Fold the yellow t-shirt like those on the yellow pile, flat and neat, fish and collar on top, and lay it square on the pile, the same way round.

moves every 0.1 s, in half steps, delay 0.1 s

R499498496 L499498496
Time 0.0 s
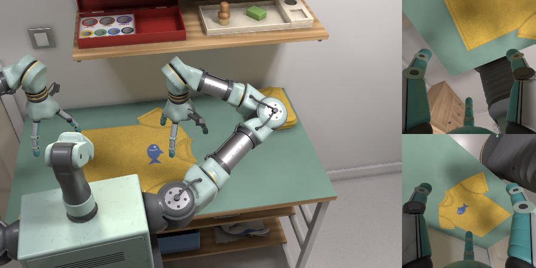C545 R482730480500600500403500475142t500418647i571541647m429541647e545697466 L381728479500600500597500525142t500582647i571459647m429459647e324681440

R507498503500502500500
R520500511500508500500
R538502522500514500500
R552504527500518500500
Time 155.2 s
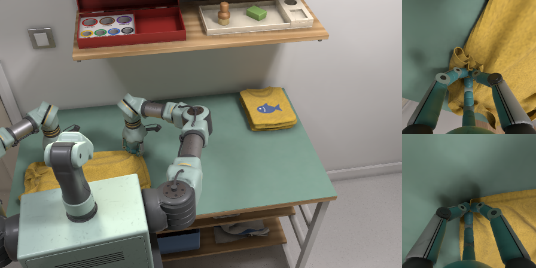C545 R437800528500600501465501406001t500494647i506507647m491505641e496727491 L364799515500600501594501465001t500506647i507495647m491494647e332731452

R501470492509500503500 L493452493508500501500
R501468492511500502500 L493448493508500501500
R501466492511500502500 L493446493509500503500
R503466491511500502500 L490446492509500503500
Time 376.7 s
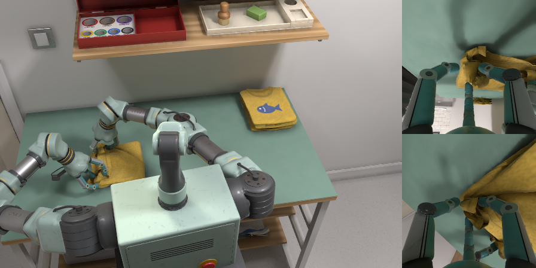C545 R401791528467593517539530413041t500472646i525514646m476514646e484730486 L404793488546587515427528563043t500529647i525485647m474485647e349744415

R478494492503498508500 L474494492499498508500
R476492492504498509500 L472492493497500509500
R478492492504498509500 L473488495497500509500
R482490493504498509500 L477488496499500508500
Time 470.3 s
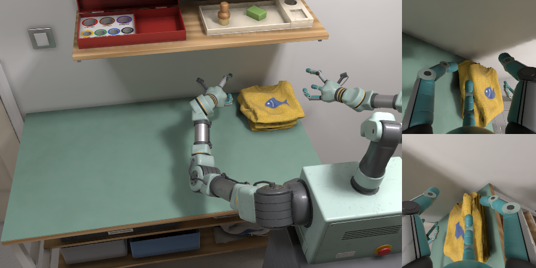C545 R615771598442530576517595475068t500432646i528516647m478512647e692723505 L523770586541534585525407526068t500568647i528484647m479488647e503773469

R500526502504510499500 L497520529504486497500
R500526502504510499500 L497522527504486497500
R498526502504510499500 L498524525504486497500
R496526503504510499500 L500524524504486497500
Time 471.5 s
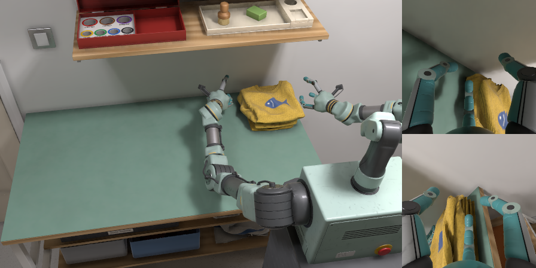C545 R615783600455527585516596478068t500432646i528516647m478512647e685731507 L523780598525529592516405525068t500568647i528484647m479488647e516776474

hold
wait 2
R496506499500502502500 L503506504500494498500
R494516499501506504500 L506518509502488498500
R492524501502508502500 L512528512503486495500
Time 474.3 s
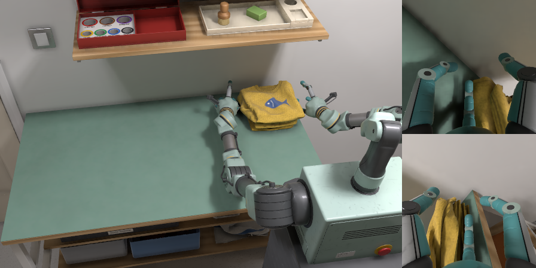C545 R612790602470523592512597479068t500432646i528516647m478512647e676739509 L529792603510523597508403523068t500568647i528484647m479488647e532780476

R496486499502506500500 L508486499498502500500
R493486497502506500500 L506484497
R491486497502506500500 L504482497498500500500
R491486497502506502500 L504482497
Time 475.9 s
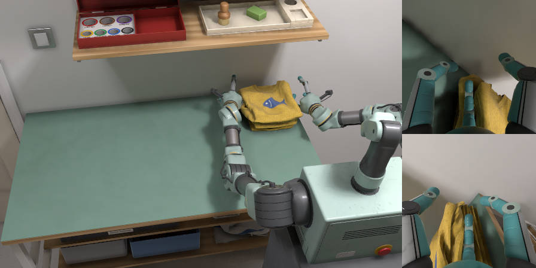C545 R607784602478521595509598481067t500432646i528516647m479511646e671738510 L532785604509527596508404526068t500568647i528484647m479488647e530778477

Rm498503501
Rm499503501
Rm501504501
Rm504502500
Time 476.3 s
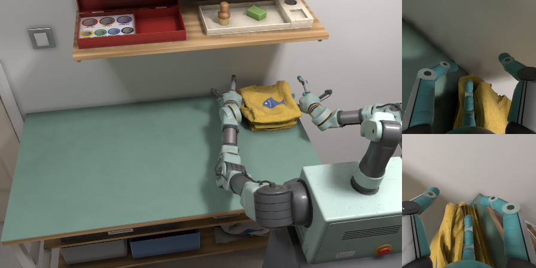C545 R607784602479521595509598481069t500432646i528516647m477513647e670737511 L532785604509527596508404527067t500568647i528484647m479488647e526777477

Rm505500499
Rm505497499
R502498500m501497499
Rm498498500
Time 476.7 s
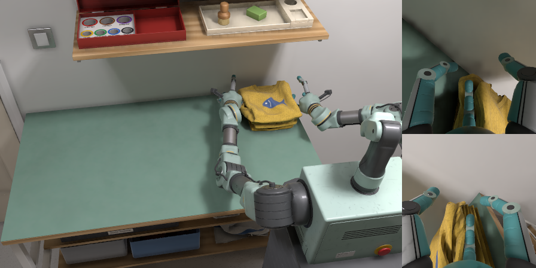C545 R607784602479521595509598481067t500432646i528516647m481514647e670737511 L532785604509527596508404527067t500568647i528484647m479488647e526777477

R502498498
hold
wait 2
L495494497500502502500
Rm499500500 L491492496
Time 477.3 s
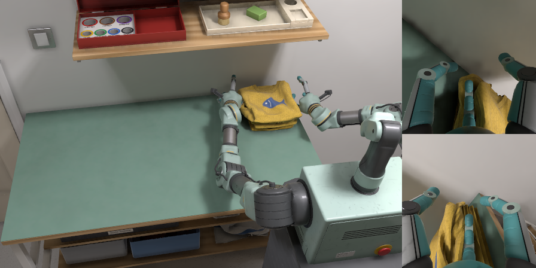C545 R607784602479521596509598481067t500432646i528516647m480512647e670738510 L532785604509527596508404527067t500568647i528484647m479488647e526777477

L485490497501504504500
L483490495499504504500
L479490498499506506500
L477490498499506508500
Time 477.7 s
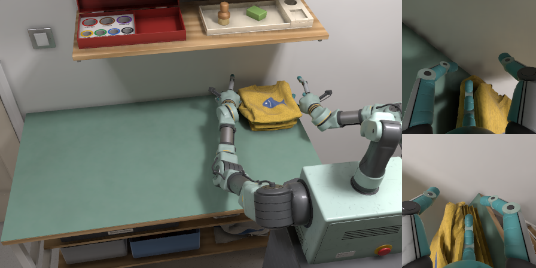C545 R607784602479521596509598481067t500432646i528516647m479512647e670738510 L530784604510528596511404527067t500568647i528484647m479488647e523776477

L477492498500508510500
L479494498500510510500
L483494497500510510500
L490494500500512512500
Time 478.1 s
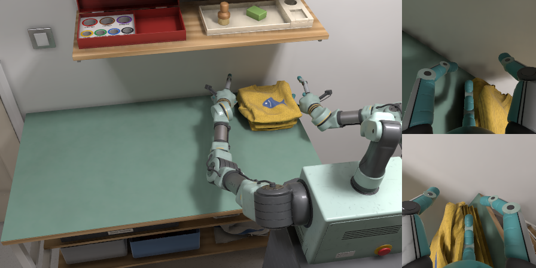C545 R607784602479521596509598481067t500432646i528516647m479512647e670738510 L526783604514529595518405526067t500568647i528484647m479488647e518773477

L494500501501512514500
L498508500501514516500
L498514500501516516500
L500520500501518518500
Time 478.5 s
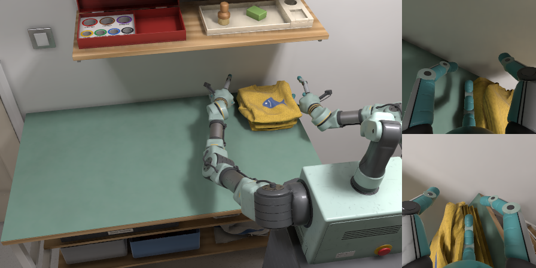C545 R607784602479521596509598481067t500432646i528516647m479512647e670738510 L525784605518530594527407524067t500568647i528484647m479488647e514769478

L502522502501516516500
L504522499501514516500
L506518497500510512500
L509514496502508510500
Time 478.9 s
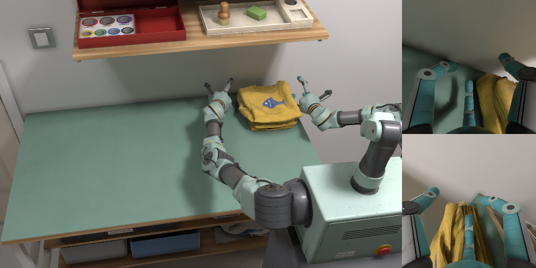C545 R607784602479521596509598481067t500432646i528516647m479512647e670738510 L525789606524531592539410521067t500568647i528484647m479488647e514765480

L511512496501506506500
L513510496501504506500
L513508496499504504500
L513506496
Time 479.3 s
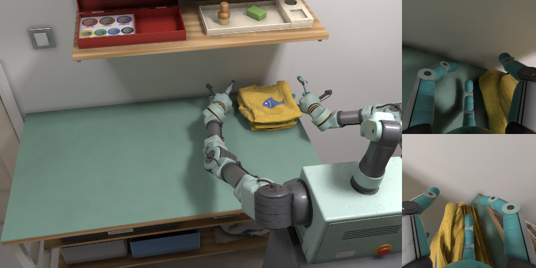C545 R607784602479521596509598481067t500432646i528516647m479512647e670738510 L526792606526532591543412519067t500568647i528484647m479488647e516764482

L513504496498502502500
L511502496
hold
hold
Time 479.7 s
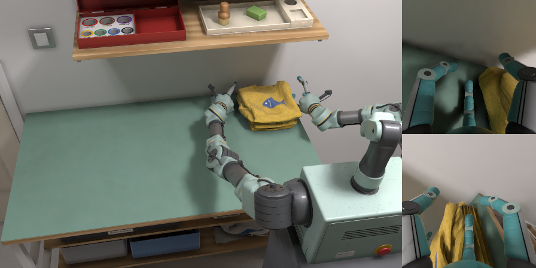C545 R607784602479521596509598481067t500432646i528516647m479512647e670738510 L528794606526533591544412519067t500568647i528484647m479488647e518764483

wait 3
L505494493
L509494492
L513494494
L515494493
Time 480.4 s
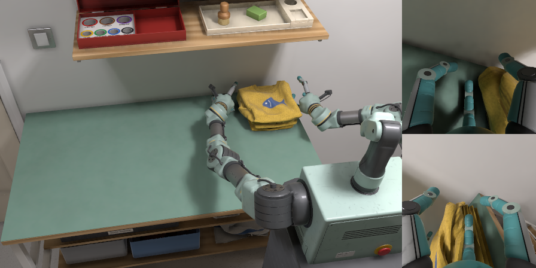C545 R607784602479521596509598481067t500432646i528516647m479512647e670738510 L529794607526533591545412519067t500568647i528484647m479488647e518764483

L517494495
L517494495
L517494495
L515494493
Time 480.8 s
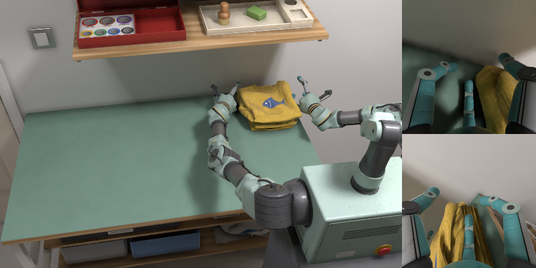C545 R607784602479521596509598481067t500432646i528516647m479512647e670738510 L532794607526533591545413519067t500568647i528484647m479488647e519764483

L515494493
L515494493
L517494495
L517494495
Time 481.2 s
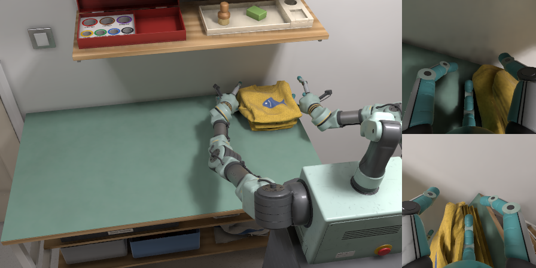C545 R607784602479521596509598481067t500432646i528516647m479512647e670738510 L534794607526533591544412519067t500568647i528484647m479488647e520765483

L515494495
L515494493
L515494493
L515494493
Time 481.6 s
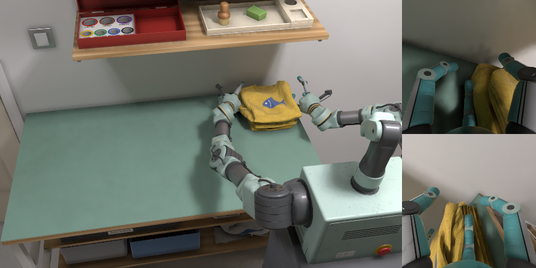C545 R607784602479521596509598481067t500432646i528516647m479512647e670738510 L536794607526533591545412519067t500568647i528484647m479488647e521765483

L513494494m499500500
Lm497501500
Rm500501500 Lm494501500
Lm492502500
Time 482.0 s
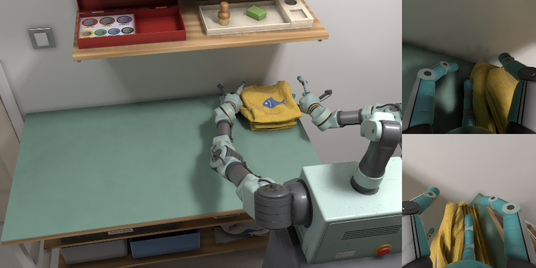C545 R607784602479521596509598481067t500432646i528516647m479512647e670738510 L538793607526533591545413519066t500568647i528484647m481487646e521765483

Rm499501500 Lm489502501
L503494493m488501502
L503496493m489499503
Rm498500501 Lm492497503
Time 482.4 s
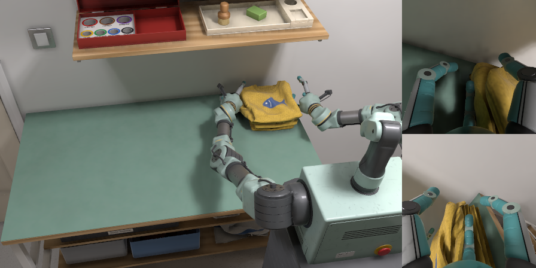C545 R607784602479521595509598481068t500432646i528516647m479513646e670738510 L538793607526533591545413519069t500568647i528484647m476490646e521765483

Lm496495503
Rm499499501 Lm500494502
Lm504493501
Rm501498499 Lm507494498
Rm501499499 L501494496m507499496
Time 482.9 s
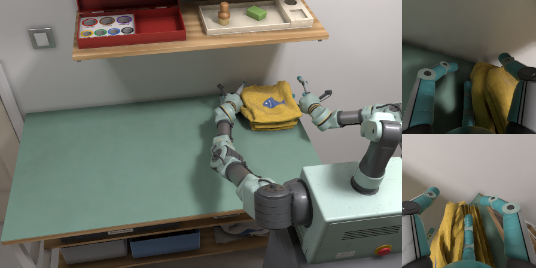C545 R607784602479521595509598481068t500432646i528516647m477512648e670738510 L538794607527533590545413519070t500568647i528484647m477483649e521765483

Rm501500499 L499490494m502504498
L497486494m498505500
Rm500502500 L497486492m497504501
Rm500501500 L497484492m498502500
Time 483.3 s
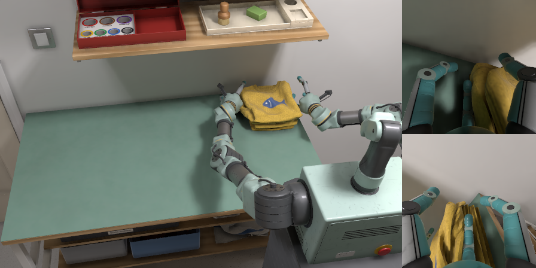C545 R607784602479521596509598481067t500432646i528516647m479512646e670738510 L538793607526533591544412519067t500568647i528484647m480486646e521765483

L499484494m499501500
Rm499501500 L499482494
Rm499501501 L501482494
Rm498501501 L501480494
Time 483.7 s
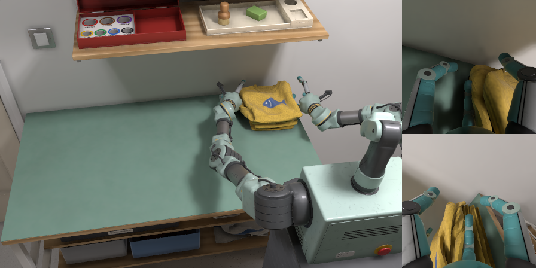C545 R607784602479521596509598481067t500432646i528516647m479512646e670738510 L537791607526533591544412519068t500568647i528484647m479487646e520765483

L501480494
Rm499500500 L501480494
Rm500499499 L501478494
Rm501498499 L503478493
